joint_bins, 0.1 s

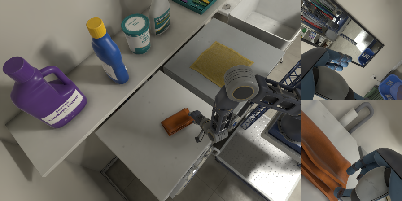R joints 61 61 18 124 58 -72 -7, 417 -544 41, -10 -33 -94, -28 -90 34, 17, tips 13 19 104, 13 60 105, 5 36 63, -9 33 56. L joints -14 -8 35 49 -24 110 36, 388 -51 776, 0 0 -100, -100 0 0, 81, tips 13 10 103, 18 -89 104, 3 -89 105, -11 -90 102. Torso joints 654. Camera 798 -367 1087, -27 -37 -89, -68 73 -10

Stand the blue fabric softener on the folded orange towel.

127 123 130 133 129 129 127 52 128 128 128 128 128 128 128 128 128 128 128 128 128 128 128 128 128 128 128 255 128 128 128 128 128 128 128 128 128 128 128 128 128
